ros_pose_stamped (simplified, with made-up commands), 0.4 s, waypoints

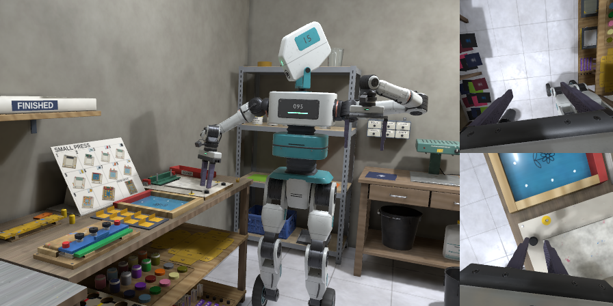R 408 -372 839, 11 -7 -99, -49 -87 1, 40. L 380 331 1079, 0 0 -100, 0 -100 0, 128. Base. Camera 2020 398 1275, -92 -37 -15, -38 93 3
right_pose: {position: {x: 0.4079, y: -0.3724, z: 0.8390}, orientation: {x: 0.966, y: -0.250, z: 0.063, w: 0.021}}
right_gripper: {position: 0.0395}
left_pose: {position: {x: 0.3801, y: 0.3306, z: 1.0790}, orientation: {x: 1.000, y: 0.000, z: 0.000, w: 0.000}}
left_gripper: {position: 0.1280}
base: {forward: 0.0000, left: 0.0000, turn_left: 0.000}

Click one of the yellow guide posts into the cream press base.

right_pose: {position: {x: 0.3928, y: -0.4516, z: 0.8430}, orientation: {x: 0.998, y: -0.060, z: -0.004, w: 0.026}}
left_pose: {position: {x: 0.3800, y: 0.3304, z: 1.0790}, orientation: {x: 1.000, y: 0.000, z: 0.000, w: 0.000}}
base: {forward: 0.0001, left: 0.0001, turn_left: 0.000}
